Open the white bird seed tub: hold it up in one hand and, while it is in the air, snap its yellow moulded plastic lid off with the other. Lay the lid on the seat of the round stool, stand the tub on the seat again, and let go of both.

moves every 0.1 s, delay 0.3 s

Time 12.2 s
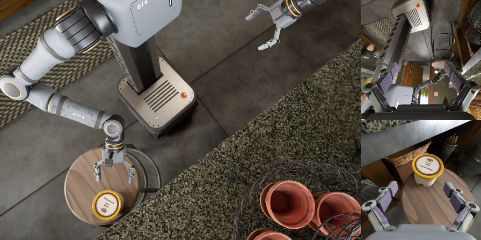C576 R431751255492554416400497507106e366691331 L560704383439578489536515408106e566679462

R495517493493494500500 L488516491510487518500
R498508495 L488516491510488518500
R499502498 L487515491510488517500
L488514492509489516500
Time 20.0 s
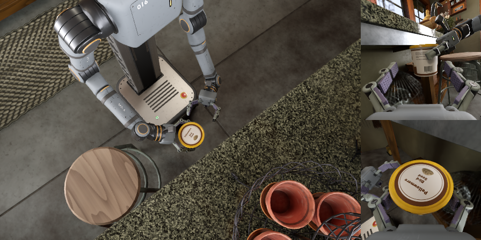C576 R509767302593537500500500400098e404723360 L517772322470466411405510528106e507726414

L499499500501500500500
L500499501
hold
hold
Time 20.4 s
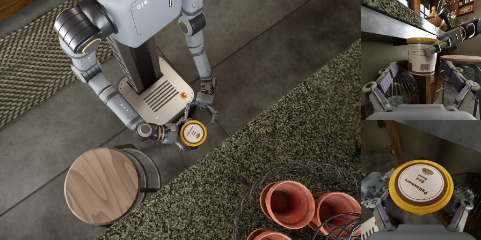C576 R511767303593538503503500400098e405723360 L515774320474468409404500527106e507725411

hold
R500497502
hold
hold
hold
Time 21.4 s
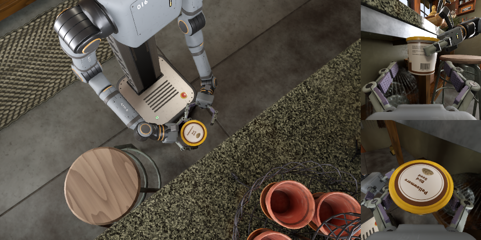C576 R511767303593538503503500400098e406723360 L515774320474469409404500527106e506725412

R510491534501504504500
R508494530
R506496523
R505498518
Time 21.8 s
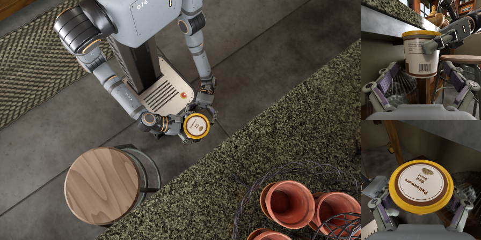C576 R514765312591542499498501400098e409723370 L515774320474469409404500527106e506725412

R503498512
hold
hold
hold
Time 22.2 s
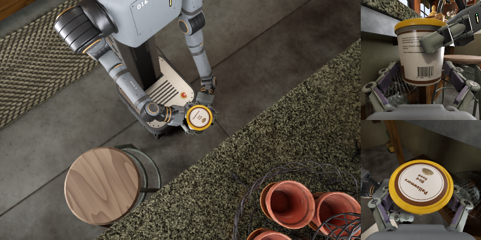C576 R517764319590544497497501400098e415720381 L515774320474469409404500527106e506725412

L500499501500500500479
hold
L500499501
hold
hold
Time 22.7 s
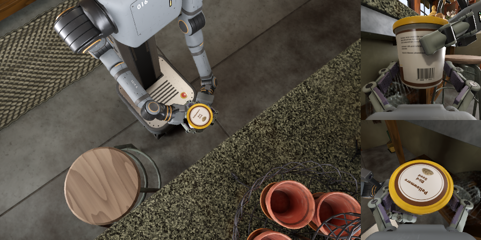C576 R517764320590543498497502400098e416720383 L515774320474469409404500527106e506725412

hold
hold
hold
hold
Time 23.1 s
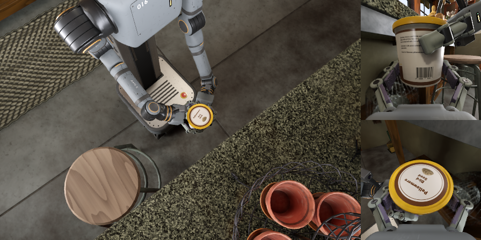C576 R517764320590543498497501400098e416720383 L515774320474469409404500528095e506725412

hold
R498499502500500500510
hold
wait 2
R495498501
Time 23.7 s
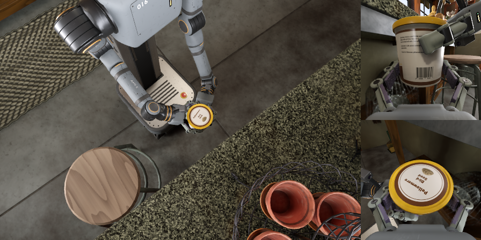C576 R517764320590543498497501400098e416720383 L515774320474469409404500528094e506725412

R487494501
R475488501
R464483501
R461482503500501496500
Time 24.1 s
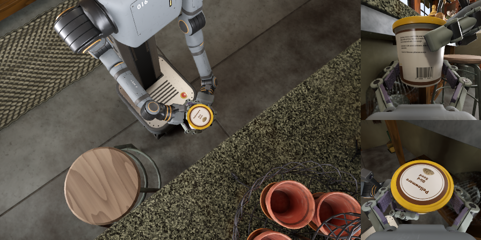C576 R517764320590543498497501400106e415720383 L515775320474469408404500527094e506725412

R466485505499503491500
R474490506500505486460
R480494506503508483460
R482497506507510480460
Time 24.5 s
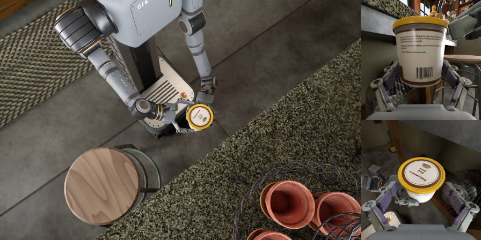C576 R507759321590543498497501400106e403717382 L515774320474469408404500528094e506725412

R483498506509510479460
R483498506510510479460
R484498506511509480460
R487497504514508483460
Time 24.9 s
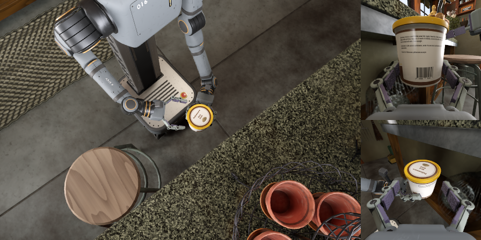C576 R499756323596526492490505401094e392712382 L515774320474469408404500527094e506725412

R491498503518505487472
R495498501529503489500
R498499501544501490500
R499499501557500489500
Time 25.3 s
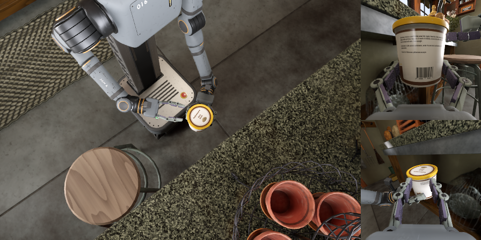C576 R493756324598505483482521404037e391710385 L515774320474469408404500527094e506725412

R500499501564500488500
R500499501566500488500
R500499501565500488500
R500499501553500490500
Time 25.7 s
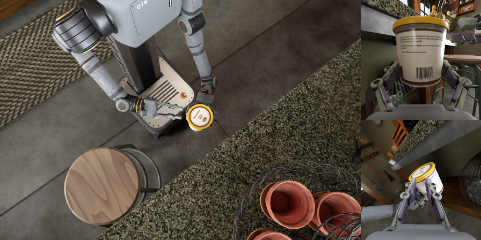C576 R492756324598500481485563424023e391710385 L515774320474469408404500527094e506725412

R499499501532500494500
hold
hold
R500499502500500500500
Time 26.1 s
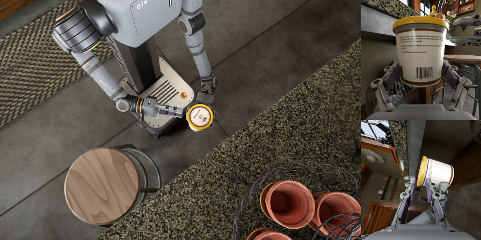C576 R492756324598500481498599488023e391710385 L515774320474469408404500527094e506725412

hold
hold
R503499500
R506499499
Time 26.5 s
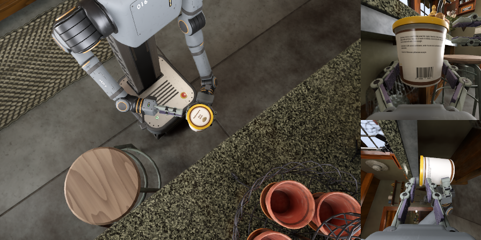C576 R492756324598500481500600499023e391710385 L515774320474469408404500527094e506725412

R512499498
R515499498
R515499498501500500500
R511499498
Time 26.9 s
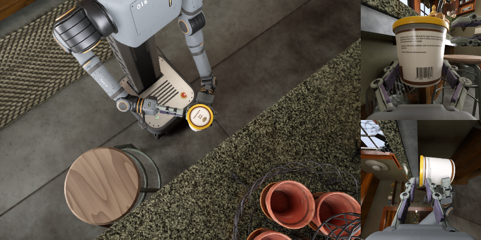C576 R493756324598500481500600499023e392710385 L515774320474469408404500527094e506725412

R506499499
hold
hold
R500498501499500500483
